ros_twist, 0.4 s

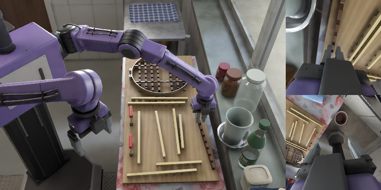R 540 -18 391, 0 0 -100, 0 -100 0, 94. L 592 500 54, 0 0 -100, -65 -76 0, 18. Base. Camera 971 -264 1074, -48 50 -73, 73 68 -1

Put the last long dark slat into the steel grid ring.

right_twist: {linear: {x: 0.000, y: 0.000, z: 0.000}, angular: {x: 0.00, y: 0.00, z: 0.00}}
right_gripper: {position: 0.094}
left_twist: {linear: {x: 0.001, y: 0.001, z: -0.013}, angular: {x: -0.01, y: 0.01, z: 0.01}}
left_gripper: {position: 0.018}
cmd_vel: {linear: {x: 0.000, y: 0.000}, angular: {z: 0.000}}
